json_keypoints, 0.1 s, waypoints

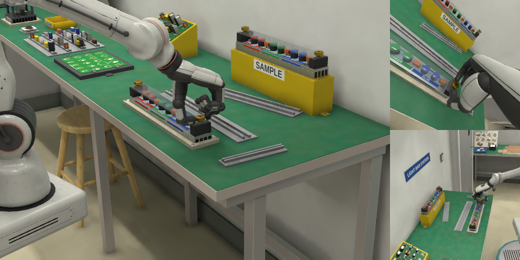R 482 -214 59, 4 -7 -100, 98 -21 6, 14, tips 24 41 154, 24 92 157, 9 62 105, -14 57 94, -30 55 84. Base. Camera -588 -1281 688, 64 66 -39, 71 -71 -3
{"arm": {"points": [476.9, -206.0, 178.9, 465.3, -210.8, 58.3, 498.5, -218.0, 60.2], "thumb": [23.9, 41.5, 154.4], "index": [24.3, 92.0, 156.9], "middle": [9.0, 61.6, 105.1], "ring": [-14.3, 57.5, 93.5], "little": [-30.2, 55.4, 84.2]}, "base": [0.0, 0.0, 0.000]}

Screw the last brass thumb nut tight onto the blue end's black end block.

{"arm": {"points": [476.2, -208.8, 178.8, 465.9, -214.9, 58.2, 500.1, -213.9, 60.1], "thumb": [24.0, 40.9, 155.3], "index": [24.1, 91.7, 156.3], "middle": [9.0, 61.8, 105.5], "ring": [-14.3, 57.5, 93.9], "little": [-30.5, 55.5, 83.9]}, "base": [0.0, -0.1, 0.000]}
